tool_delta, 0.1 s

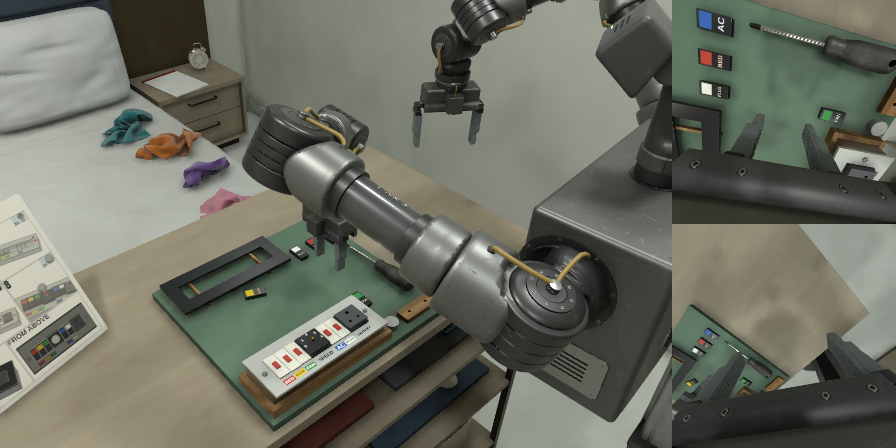R 231 596 1134, 0 100 0, 99 0 12, 110. L -11 762 942, 1 100 0, 66 -1 -75, 52. Base. Camera 848, 0 59 81, 100 0 0

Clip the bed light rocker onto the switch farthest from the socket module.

R500500500500500500500 L527445510501500500500 B500500500
